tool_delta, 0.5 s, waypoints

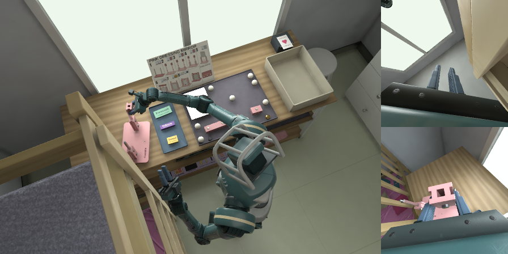R -422 1455 774, -71 71 -1, -2 0 100, 43. L -195 1233 351, -30 -69 66, -42 -53 -74, 20. Base. Camera 1800, -5 91 41, 100 6 0

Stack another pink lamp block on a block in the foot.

R512524532500500500490 L500500500 B500500499
